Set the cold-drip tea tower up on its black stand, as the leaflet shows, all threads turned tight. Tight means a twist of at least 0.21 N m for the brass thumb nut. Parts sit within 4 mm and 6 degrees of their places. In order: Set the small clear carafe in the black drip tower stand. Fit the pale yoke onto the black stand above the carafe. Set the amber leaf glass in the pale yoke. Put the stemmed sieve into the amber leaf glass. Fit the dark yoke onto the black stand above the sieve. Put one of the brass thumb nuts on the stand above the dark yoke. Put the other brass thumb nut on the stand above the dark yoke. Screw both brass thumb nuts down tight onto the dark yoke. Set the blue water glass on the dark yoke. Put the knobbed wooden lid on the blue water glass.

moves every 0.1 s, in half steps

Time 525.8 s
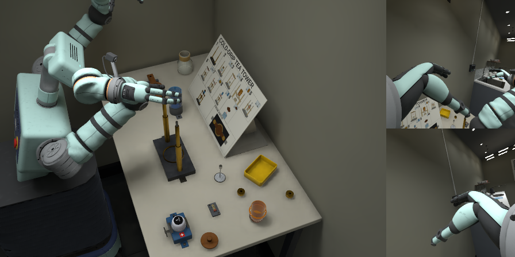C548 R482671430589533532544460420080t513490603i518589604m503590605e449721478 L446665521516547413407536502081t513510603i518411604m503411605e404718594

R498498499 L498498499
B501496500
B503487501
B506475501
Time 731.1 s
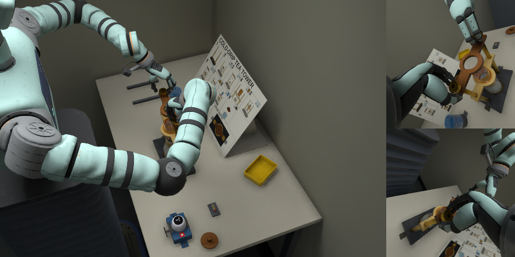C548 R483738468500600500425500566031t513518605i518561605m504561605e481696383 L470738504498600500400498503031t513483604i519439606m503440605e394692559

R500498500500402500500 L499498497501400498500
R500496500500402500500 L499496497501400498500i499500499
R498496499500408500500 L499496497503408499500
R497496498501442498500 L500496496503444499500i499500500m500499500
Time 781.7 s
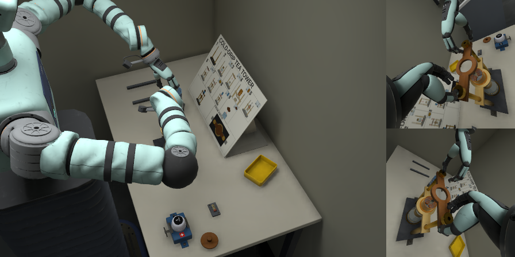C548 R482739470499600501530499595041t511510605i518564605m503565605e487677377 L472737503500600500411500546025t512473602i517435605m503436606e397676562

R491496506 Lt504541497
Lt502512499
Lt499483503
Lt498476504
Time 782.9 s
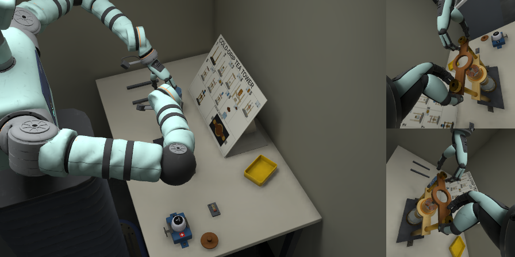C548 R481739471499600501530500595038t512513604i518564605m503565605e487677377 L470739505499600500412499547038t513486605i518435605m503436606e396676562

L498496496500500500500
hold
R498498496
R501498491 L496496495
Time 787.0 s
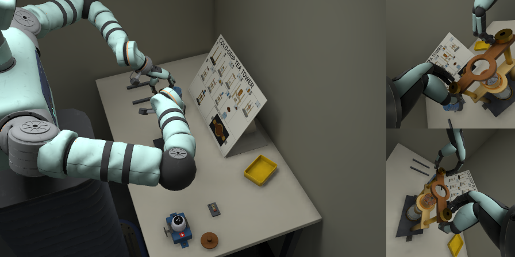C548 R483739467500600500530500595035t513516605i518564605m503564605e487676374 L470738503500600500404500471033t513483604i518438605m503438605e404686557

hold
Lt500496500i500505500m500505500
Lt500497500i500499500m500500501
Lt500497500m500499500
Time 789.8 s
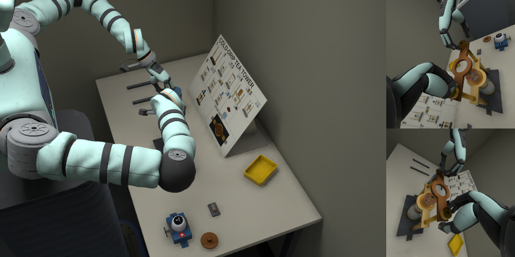C548 R483739466500600501530499595036t513516605i518565606m503564605e487676374 L470738501499600500409499542000t520457598i517454603m503445605e397677562

L497500505500500500500i499521489
Rt500499500i500497499 Lt498480487m501518493
L493498507m501517493
Lt498479486i499521489
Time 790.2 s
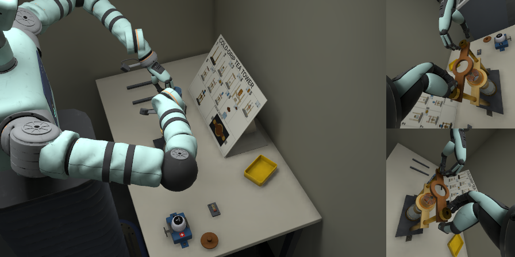C548 R484739467500600500530500595035t513515604i518563605m503564605e487676374 L470738501499600499409499542000t522456598i518455603m505448606e397677562

Lm499517492
Ri500499500 L494496501m499518492
L494496501500500500500t497479485i499523487
Li499522488
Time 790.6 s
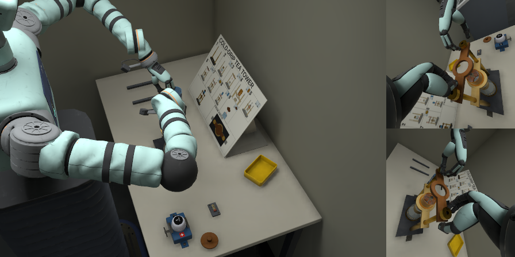C548 R484739467500600500530500595036t513515604i518563605m503564605e487676374 L471738500499600499409500542000t522456599i517455604m501450606e398677562

Lt497480484
Lm503516492
Ri500500501 Lt497483487i498518491m503515493
Lt496500497i499504498m501505496
Lt492523504i499486503m499492499
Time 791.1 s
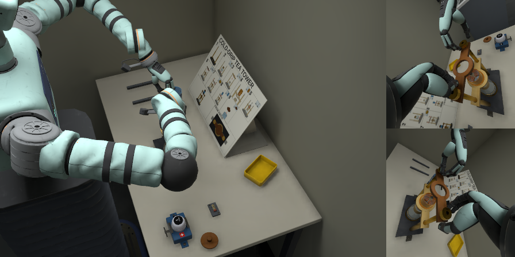C548 R484739467500600500530500595036t513515604i518563606m503564605e487676374 L471738501499600499409500542000t523458598i518455604m505449606e398677562

Lt491531504i499478504m499487499
Ri500500499 Lt493527503i499479503m500488499
Lt492524503i500489501m500492500
Lt496508501i500498499m500497500
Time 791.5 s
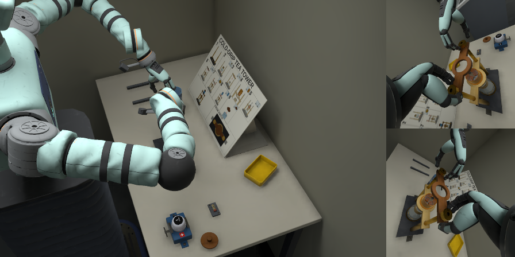C548 R483739467500600500530500595036t513515604i518563605m503564605e487676374 L469738501499600499409500542038t515486602i517434608m504436605e397677562

Lt498501501
Lt500497501i500501499m500501501
Li500501499m500501500
hold
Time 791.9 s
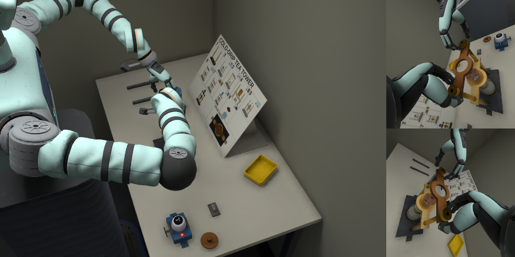C548 R483739467500600500530500595036t513515604i518563605m503564605e487676374 L470738501499600499409499542039t513487603i517435606m504436605e398677562

Lt500499501
hold
Lt500498500i501501499
Lt500499500
Lt500499500
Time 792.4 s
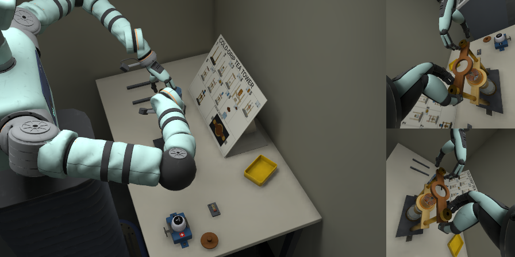C548 R483739467500600500530500595036t513515604i518563605m503564605e487676374 L470738501499600499409500542036t513485604i518437605m504437605e398677562

hold
L497498501500496500500t500502500i500498500m500498500
L496498510503490499500
L497500512503478499500i500498500
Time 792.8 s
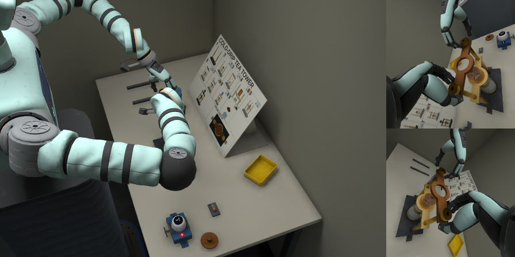C548 R483739467500600500530500595036t513515604i518563605m503564605e487676374 L470738503499600500407499537039t513487604i518435605m504435605e397677562

L497500508501458498500
L496498502501442498500
L498498499501434498500
L500498500501436498500
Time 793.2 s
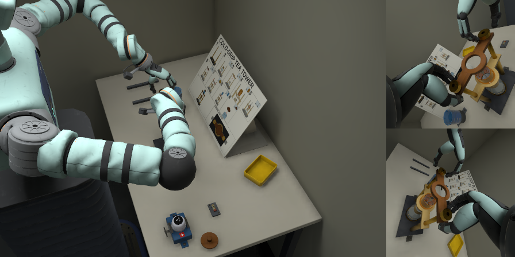C548 R483739467500600500530500595036t513515604i518563605m503564605e487676374 L470739504500600500400500494040t513487604i518435605m504435605e399682560

L500498500503444499500
L498498499503458499500
hold
L498498499500496500500
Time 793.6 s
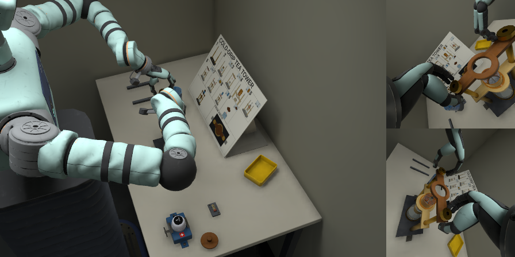C548 R483739467500600500530500595036t513515604i518563605m503564605e487676374 L470739504500600501404500470040t513487604i518435605m504435605e403686557

hold
hold
hold
L499496494t500498500i500502500m500502500
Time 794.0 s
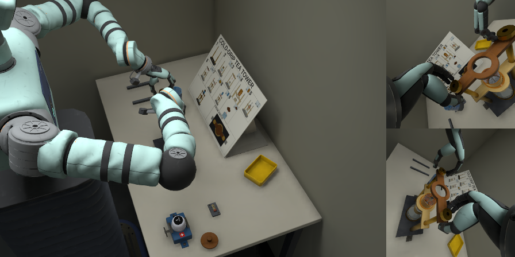C548 R483739467500600500530500595036t513515604i518563605m503564605e487676374 L470739504500600501404500470040t513487604i518435605m504435605e403686557

L498496492497500501500t500495500i500505500m500505500
hold
L498498496t500496500i500504500m500505500
Lt500496500i500504500m500505500
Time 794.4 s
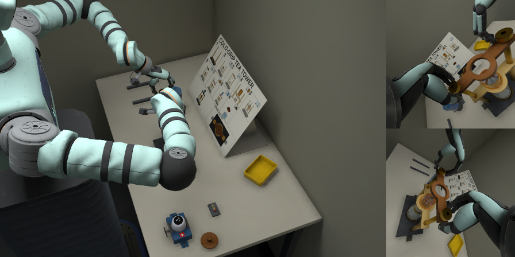C548 R483739467500600500530500595036t513515604i518563605m503564605e487676374 L470739503500600500404500470030t513482604i518440605m504440605e404686557

Li500504500
L498496499500506500500t500496500i500499500m500505500
L498496499500516500500m500499500
L497498498500524500500t500496500
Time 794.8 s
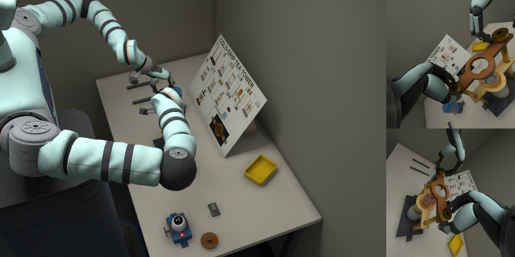C548 R483739467500600500530500595036t513515604i518563605m503564605e487676374 L470739503500600500402500478025t513479604i518439605m503442605e403686558

L497496498500528500500t500496500
L498496499500518500500
Lt499501500
Lt500489497i499508499m500505499
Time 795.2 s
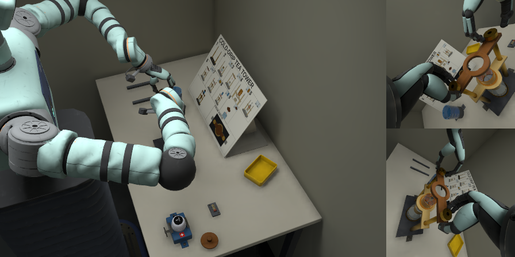C548 R483739467500600500530500595036t513515604i518563605m503564605e487676374 L470739503499600500401499489025t513477604i518439605m503441605e401684559

Lt502478492i499515496m500508497
Lt503471488i499519494m500511496
Lt503472487
L498496499501504498500t504467483i499520492m501511496
L498496499501510498500t504464480i499523491m501512495
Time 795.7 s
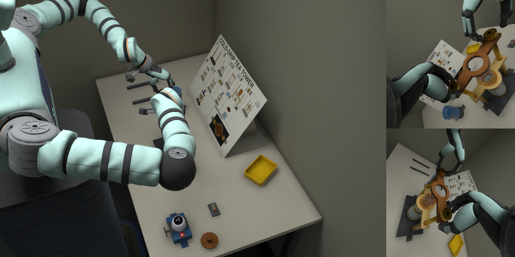C548 R483739467500600500530500595036t513515604i518563605m503564605e487676374 L470739503500600500401500490019t513474604i517442605m503443605e400684559

L500494500500512500500
L500494500500512500500i500524490m501513495
L500496500500514500500
L500496500500514500500
